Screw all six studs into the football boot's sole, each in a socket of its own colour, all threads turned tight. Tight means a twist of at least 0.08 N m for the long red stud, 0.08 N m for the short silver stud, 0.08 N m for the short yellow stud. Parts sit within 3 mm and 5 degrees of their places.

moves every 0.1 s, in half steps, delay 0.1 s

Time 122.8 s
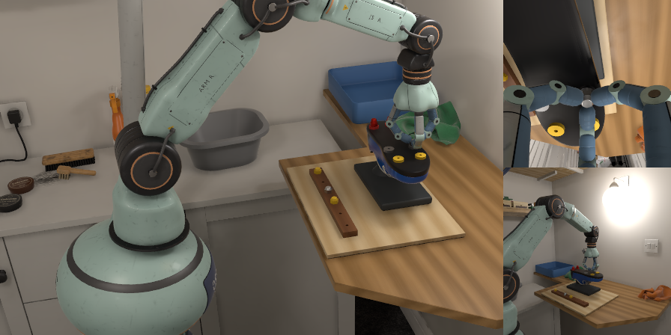C527 R579655574500600500580500439011t500487632i512507632m488507632e501563549

R498504499500534500500
R500504500500528500500
R499504497500528500500
R498504499500526500500
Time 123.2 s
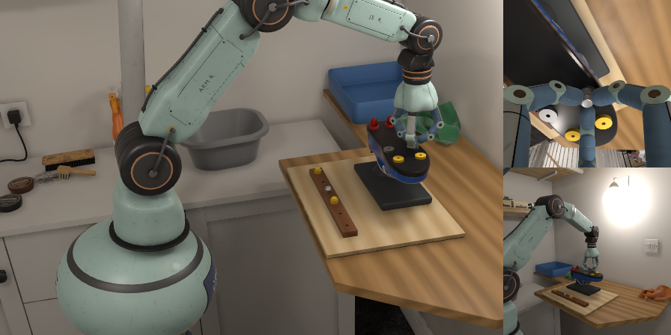C527 R579655574500600500559500419011t500487632i512507632m488507632e501563549

R500504500500526500500
R500504500500528500500
R498504499500528500500
R500504500500526500500t500504499i494497497m505496497
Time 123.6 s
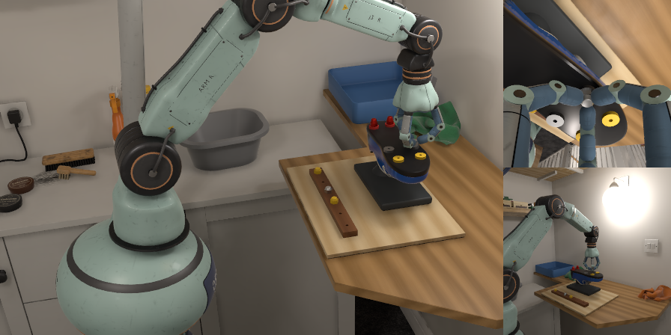C527 R579655574500600500541500409011t500487632i512507632m488507632e501563549

R501504498500526500500t500504498i493497495
R501504498500528500500t500505498i492497495m506495496
R500504500500522500500t500506497i491496494m507494495
R500504500500516500500
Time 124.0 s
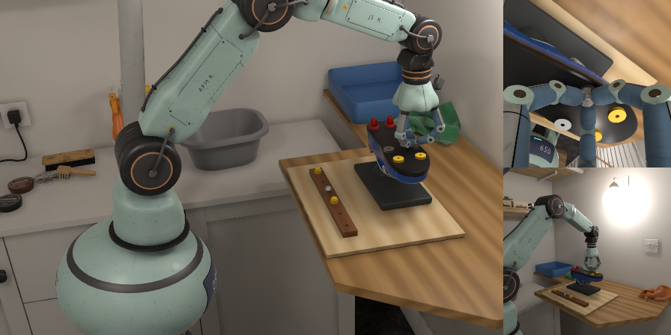C527 R579655574500600500522500402012t500486632i513506632m488508632e501563549

R500504500500510500500t500507496i489496493m508493494
R500504500499508502500
R500500500500500500500t500508496i488495492m509492493
hold
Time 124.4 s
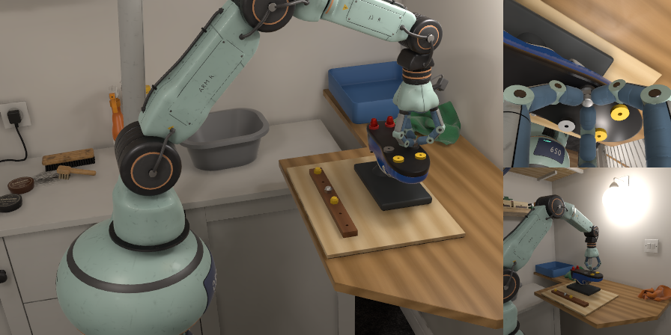C527 R579655574500600500515500401011t500487632i513506632m488508632e501563549

hold
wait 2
R500500500500498500500t500506496i490496493m508493494
R500498500500496500500t500502499i496498498m503497498
Rt500499500i501500500m499500500
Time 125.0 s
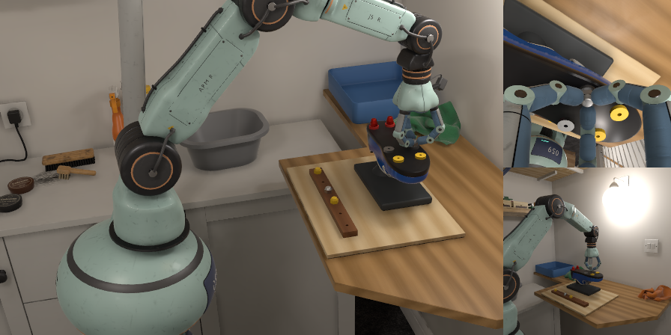C527 R579655574500600500517500402011t500487633i512507632m488508632e501563549

Rt500497500i503502500m497502500
R500498500t500495500i504502500m496503500
Rm497502500
Rm498501500
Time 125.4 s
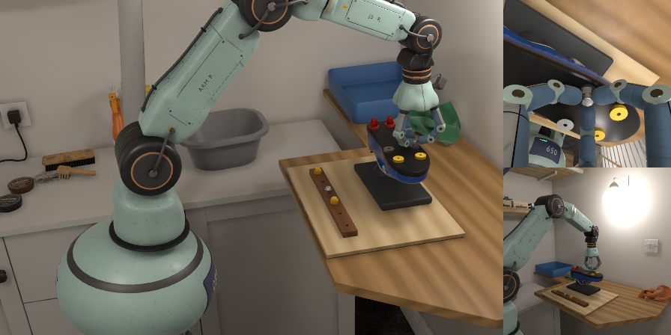C527 R579655574500600500519500402014t500485633i513507632m487508632e501563549

R500496500t500496500i503502500m497501500
R500488500t500497500
R498478499499488502500
R494468499499464502500
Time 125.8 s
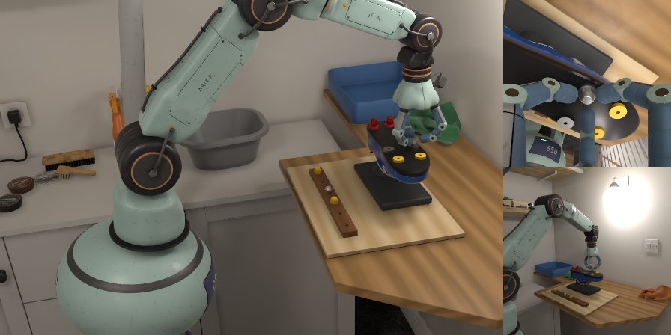C527 R579653574500600500518500402024t500480633i517510632m483510632e501563549

R479464496500438500500
R454468493500416500500
R436478490500404500500
R428490488499398502500
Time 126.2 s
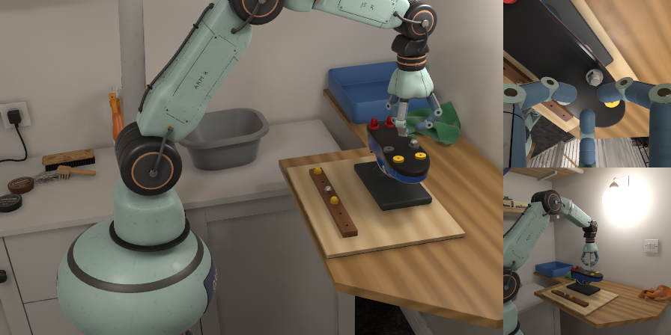C527 R576647574500600500550500413025t500479633i518510632m482511633e495558548

R426502487499398502500
R428510488499398502500
R428518488499400502500
R430526487499400502500
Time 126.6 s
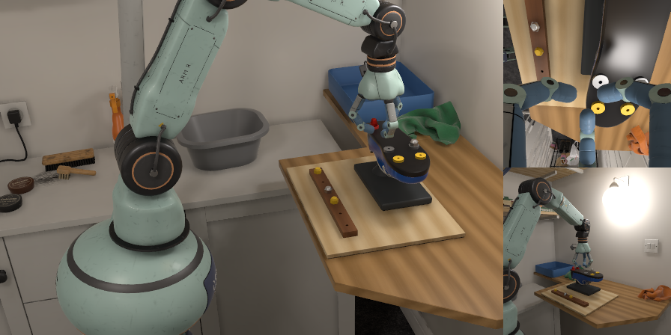C527 R560646571500600500596500473025t500479633i518510632m482511633e482549544

R435536487499398502500
R440544490499398502500
R446554491499398502500
R454560493500398500500
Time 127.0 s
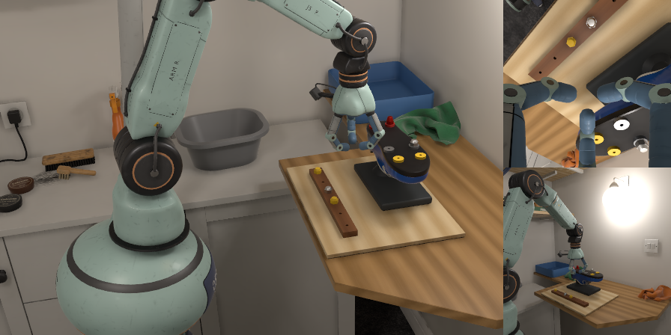C527 R544654569500600500583500555025t500479633i518510632m482511633e474545542

R464566496500398500500
R475568496499398502500
R483564498499408502500
R491554500500428500500
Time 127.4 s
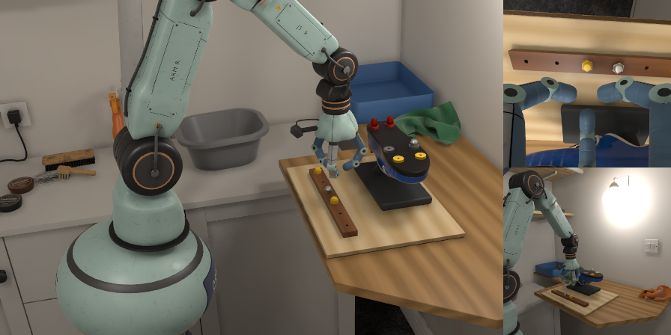C527 R535668568500600500520500598025t500479633i518510632m482511633e476546543

R494542499500452500500
R496530498500480500500
R500516500
R500508500
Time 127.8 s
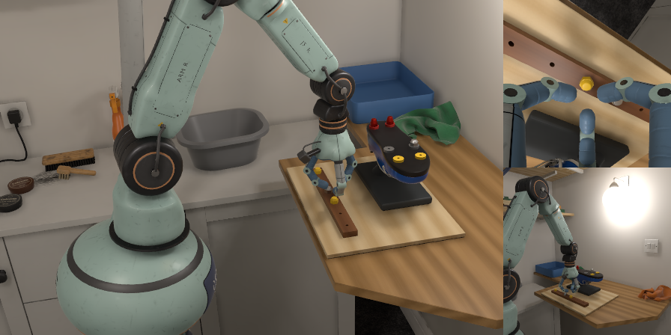C527 R534678567500600500483500599025t500479633i518510632m482511633e481549545

hold
hold
hold
R501514498
R501528498
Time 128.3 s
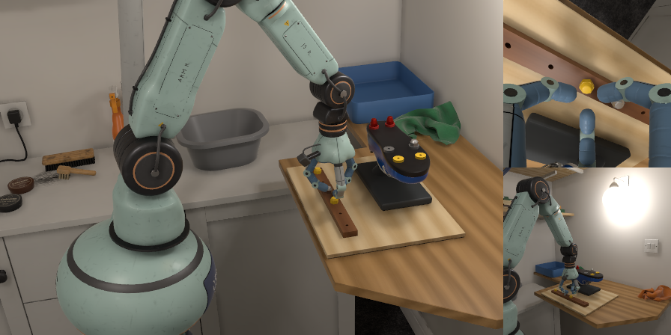C527 R534679567500600500484500599025t500479633i518510632m482511633e482549546

R500530500
R500524500
R500516500
R500510500
